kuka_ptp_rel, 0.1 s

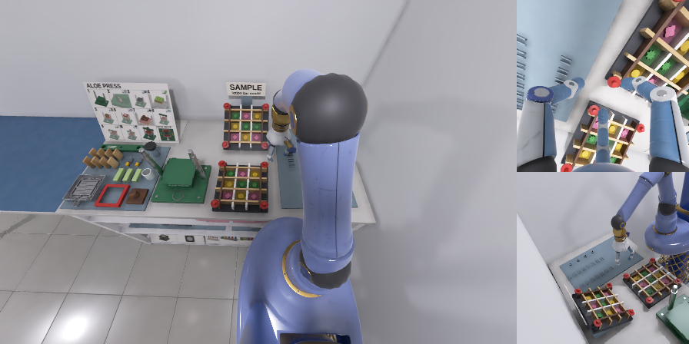R joints -30 22 -22 108 12 51 -89, 484 90 156, 1 2 -100, 1 100 2, 62, tips 0 -39 147, 33 19 146, -34 20 146. Torso joints 522. Base. Head 1 57. Camera 10 153 733, 54 1 -84, 2 -100 0

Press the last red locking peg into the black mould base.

PTP_REL {A1 0.19, A2 -0.23, A3 -0.08, A4 -0.09, A5 -0.11, A6 0.30, A7 -0.17}
GRIP(61.6)
